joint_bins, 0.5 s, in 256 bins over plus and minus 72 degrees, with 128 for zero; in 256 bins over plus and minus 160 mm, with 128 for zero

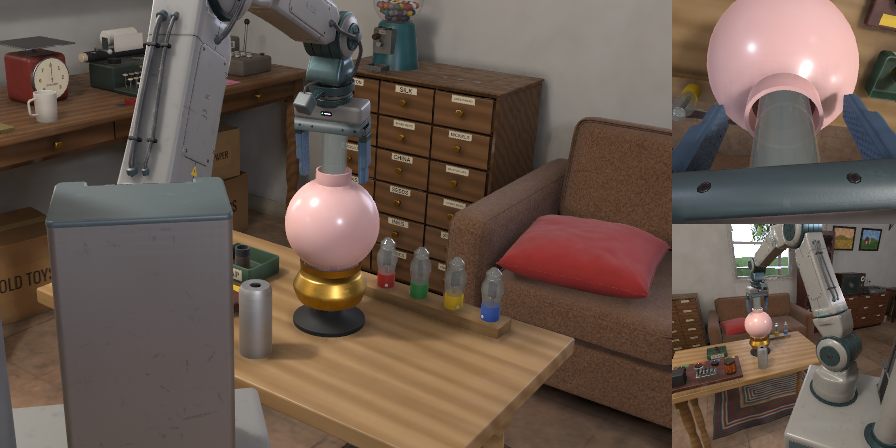R joints 24 21 -13 93 6 59 -4, 505 -297 1050, 11 -8 -99, 56 83 0, 90. Torso joints 483. Base. Camera -781 -8 1460, 91 -21 -36, -21 -98 3

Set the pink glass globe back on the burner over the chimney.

127 123 127 122 127 139 129 210 128 128 128 128
